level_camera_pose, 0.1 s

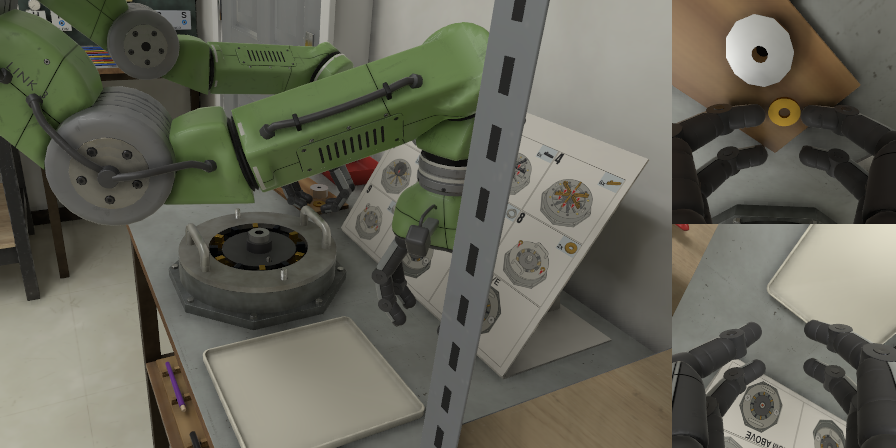R 119 362 527, 0 100 0, -91 0 41, 34, tips 18 -25 146, 18 25 147, -18 25 147, -18 -25 146. L -10 465 994, -2 100 -9, 96 0 -27, 25, tips 19 19 130, 18 -21 130, -18 -21 131, -18 21 131. Base. Camera 472, 3 44 90, 100 -6 0
R530590382500600500409500541034t500500500i500500500m500500500r500500500 L498616498498600491596500473025t500500500i500500500m500500500r500500500 B500500500

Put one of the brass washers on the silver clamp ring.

R530590382499600500409500541034 L498617498498600490596499473019t500499500i500504501m500505500r500495500
